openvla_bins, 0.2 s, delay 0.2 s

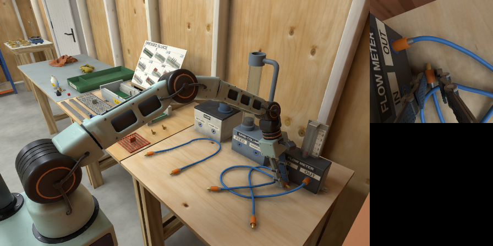R 365 213 901, 30 91 28, -75 41 -52, 24. Base. Camera 670, -2 -86 -50

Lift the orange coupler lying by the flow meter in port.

128 128 129 127 129 130 44 128 128 128
